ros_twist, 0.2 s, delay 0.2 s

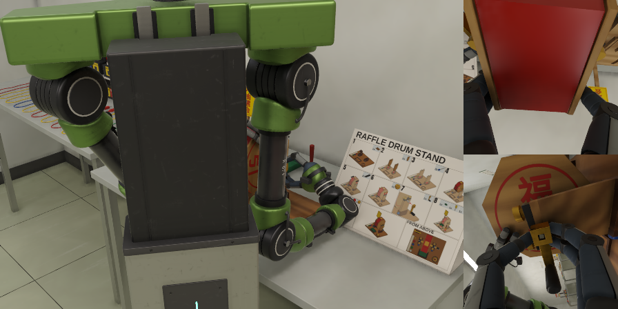R 451 -311 174, 80 60 -4, -13 10 -99, 17, tips 0 -16 142, 12 18 146, -12 18 147. L 542 -224 248, 39 -54 -74, 81 59 0, 91, tips 0 53 144, 12 -56 147, -12 -55 147. Base. Camera -967 10 905, 90 -10 -43, -13 -99 -3

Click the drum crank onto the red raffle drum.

right_twist: {linear: {x: 0.004, y: 0.000, z: -0.005}, angular: {x: -0.75, y: -0.55, z: -0.04}}
right_gripper: {position: 0.002}
right_thumb: {thumb_x: 0.000, thumb_y: 0.000, thumb_z: 0.000}
right_index: {index_x: 0.000, index_y: 0.000, index_z: 0.000}
right_middle: {middle_x: 0.000, middle_y: 0.000, middle_z: 0.000}
left_twist: {linear: {x: -0.048, y: 0.067, z: 0.090}, angular: {x: 0.00, y: 0.00, z: 0.00}}
left_gripper: {position: 0.111}
left_thumb: {thumb_x: 0.000, thumb_y: 0.000, thumb_z: 0.000}
left_index: {index_x: 0.000, index_y: 0.024, index_z: 0.005}
left_middle: {middle_x: 0.000, middle_y: 0.023, middle_z: 0.001}
cmd_vel: {linear: {x: 0.000, y: 0.000}, angular: {z: 0.00}}
